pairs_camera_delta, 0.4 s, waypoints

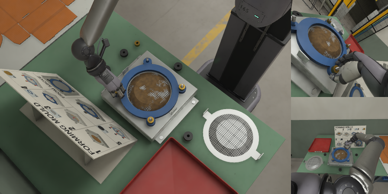R -104 -24 1006, 3 39 92, 74 61 -29, 30, tips 13 18 104, 20 60 106, 5 60 105, -9 34 55. Base. Camera 991, -3 -39 -92

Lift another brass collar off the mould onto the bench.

position x=+1 y=+1 z=+2 rotation rx=-0.1 ry=-0.6 rz=-1.5 grip=-27 thumb thumb_x=+0 thumb_y=+8 thumb_z=+0 index index_x=+0 index_y=-10 index_z=-1 middle middle_x=+0 middle_y=-8 middle_z=+0 ring ring_x=+0 ring_y=+0 ring_z=-1 | base forward=+0 left=+0 turn_left=+0.0
